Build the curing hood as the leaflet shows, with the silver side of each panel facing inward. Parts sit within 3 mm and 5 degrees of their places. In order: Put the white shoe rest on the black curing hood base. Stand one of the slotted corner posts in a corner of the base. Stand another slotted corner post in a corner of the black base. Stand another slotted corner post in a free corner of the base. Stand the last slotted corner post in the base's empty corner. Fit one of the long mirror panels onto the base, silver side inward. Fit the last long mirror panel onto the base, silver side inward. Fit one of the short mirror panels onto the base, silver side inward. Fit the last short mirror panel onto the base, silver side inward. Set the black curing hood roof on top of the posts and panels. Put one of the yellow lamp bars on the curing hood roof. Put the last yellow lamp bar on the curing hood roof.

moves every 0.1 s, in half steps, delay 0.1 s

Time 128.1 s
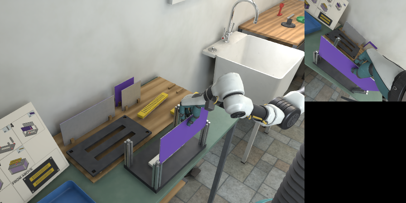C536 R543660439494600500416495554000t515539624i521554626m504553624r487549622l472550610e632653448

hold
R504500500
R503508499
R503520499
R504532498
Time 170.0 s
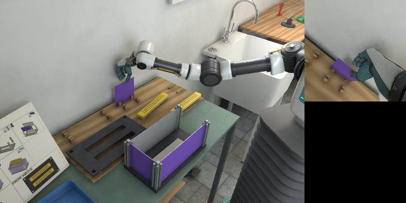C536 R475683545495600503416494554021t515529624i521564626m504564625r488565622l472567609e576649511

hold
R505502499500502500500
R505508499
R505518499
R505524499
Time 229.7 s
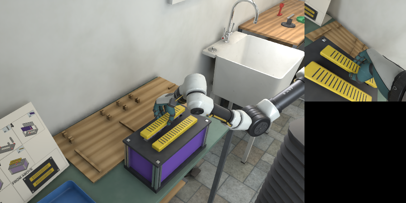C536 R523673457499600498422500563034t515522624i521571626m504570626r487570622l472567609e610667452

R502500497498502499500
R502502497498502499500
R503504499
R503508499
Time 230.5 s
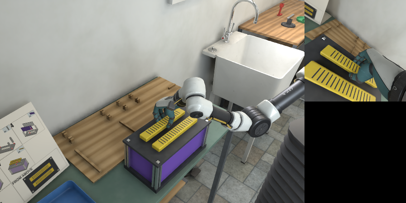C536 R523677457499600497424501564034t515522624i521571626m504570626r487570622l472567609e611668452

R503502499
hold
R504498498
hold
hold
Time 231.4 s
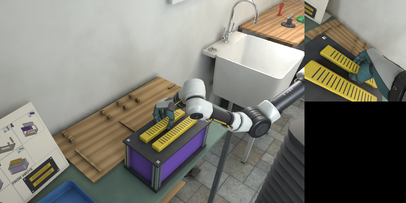C536 R523678457499600497424501564035t515521625i521571626m504570626r488570622l472567609e611669452

Rt500495500i500505500m500506500r499506500l500506500
Rt500494500i500507500m500507500r500507500l500511500
Rt500497500i500504500m500504500l500509500
Rm500503500
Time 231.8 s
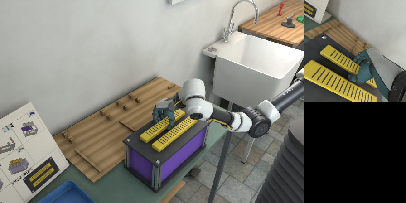C536 R523678457499600497423501564046t515516625i521577626m504577625r487576622l472576609e611669452

Rm500501500
hold
Rm500499500
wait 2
R504490498
R504482498
R504468498
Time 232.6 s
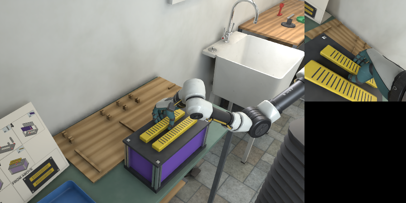C536 R523678457499600497424501564047t515516625i521578626m504577625r487578622l472579609e611669452

R504456498502500501500
R510442492504500505500
R516434484507500509500
R525426478511500513500
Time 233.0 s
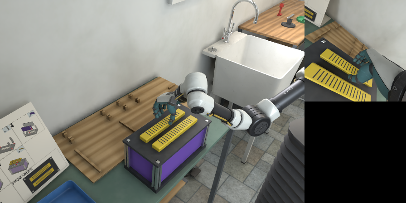C536 R523670456498600498424499564047t515516625i521578626m504577625r487578622l472579609e609665451

R535424472515500518500
R537428469517500519500
R533436471516500516500
R526452480512500512500
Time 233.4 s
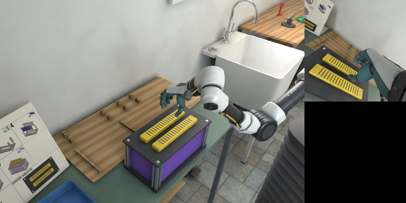C536 R529654451486599508425484564047t515516625i521578626m504577625r487578622l472579609e613664441

R517470487507500509500
R509484493
hold
hold
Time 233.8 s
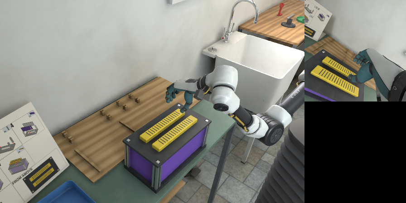C536 R532647448479597514426475562047t515516625i521578626m504577625r487578622l472579609e615663436

hold
hold
hold
hold
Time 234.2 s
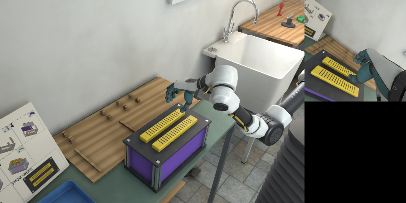C536 R532647448479597514426475562047t515516625i521578626m504577625r487578622l472579609e615663436

hold
hold
hold
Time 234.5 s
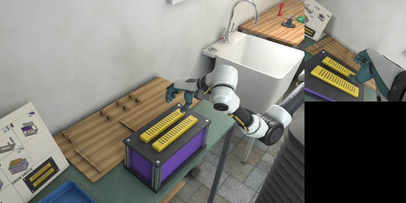C536 R532647448479597514426475562047t515516625i521578626m504577625r487578622l472579609e615663436

hold
hold
hold
hold
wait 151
done
